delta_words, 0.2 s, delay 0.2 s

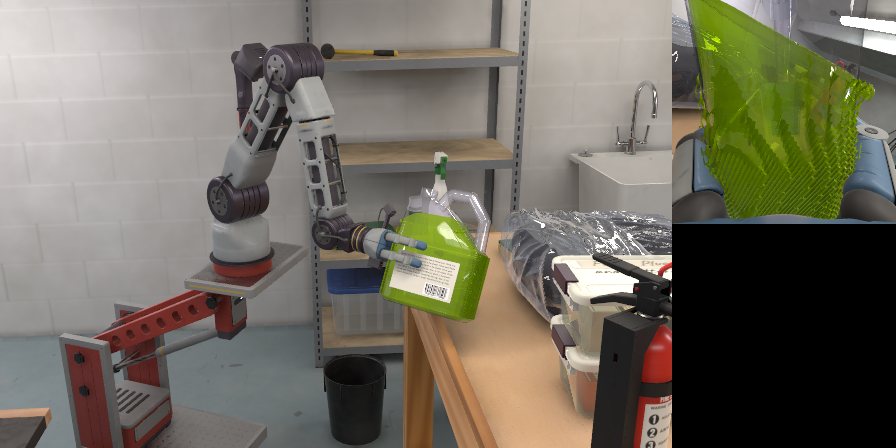R 179 527 1378, 79 5 -62, -53 -46 -71, 80, tips 17 -48 147, 18 47 148, -18 47 147, -18 -48 146. Base. Camera 702, -1 31 95, 100 2 0

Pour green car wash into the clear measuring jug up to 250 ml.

R right 23 down 1 away 42 tipnear 9 ccw 6 tipleft 5 close 15t501521498i500467494m500468495r500535495 B500500500
